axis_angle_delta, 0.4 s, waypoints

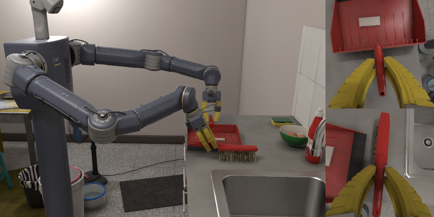R 809 -152 58, 49 5 -87, 11 -99 0, 20. L 795 171 45, 4 -37 -93, -99 -10 0, 20. Camera 824 -1392 631, -17 93 -32, 98 17 0

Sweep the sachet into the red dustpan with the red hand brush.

right position: 0.0 0.0 -0.1; rotation: 0.80 -0.59 0.10 0.1; gripper: 4.2
left position: -0.1 0.0 -0.1; rotation: -0.41 0.87 -0.28 0.2; gripper: 4.3
